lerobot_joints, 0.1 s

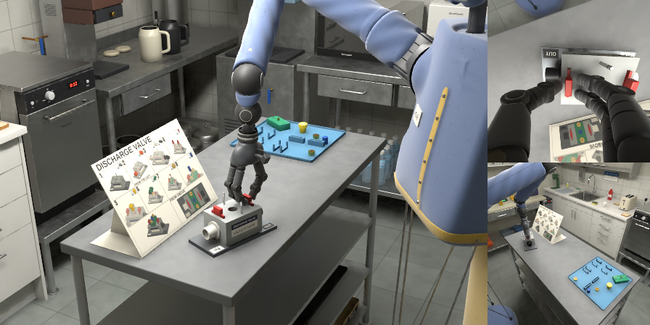R joints -51 132 28 133 -49 -2 128, 553 -339 116, 4 1 -100, 84 54 4, 21, tips 0 -22 176, 15 21 178, -15 21 178. Torso joints 820. Base. Camera 775 1456 1025, -11 -91 -40, -99 13 -2
{"j1.pos": -50.9, "j2.pos": 132.4, "j3.pos": 27.7, "j4.pos": 132.5, "j5.pos": -49.4, "j6.pos": -2.2, "j7.pos": 127.5, "grip.pos": 14, "thumb_x.pos": 0.0, "thumb_y.pos": -22.3, "thumb_z.pos": 176.3, "index_x.pos": 15.2, "index_y.pos": 21.2, "index_z.pos": 178.2, "middle_x.pos": -15.2, "middle_y.pos": 21.1, "middle_z.pos": 178.4, "t1.pos": 820.4, "forward.pos": 0.0, "left.pos": 0.0, "turn_left.pos": 0.0}

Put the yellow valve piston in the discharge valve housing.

{"j1.pos": -48.3, "j2.pos": 131.5, "j3.pos": 27.3, "j4.pos": 133.3, "j5.pos": -50.5, "j6.pos": -0.7, "j7.pos": 127.4, "grip.pos": 27, "thumb_x.pos": 0.0, "thumb_y.pos": -33.3, "thumb_z.pos": 177.3, "index_x.pos": 15.2, "index_y.pos": 31.1, "index_z.pos": 178.2, "middle_x.pos": -15.2, "middle_y.pos": 32.1, "middle_z.pos": 178.4, "t1.pos": 820.5, "forward.pos": 0.0, "left.pos": 0.0, "turn_left.pos": 0.0}
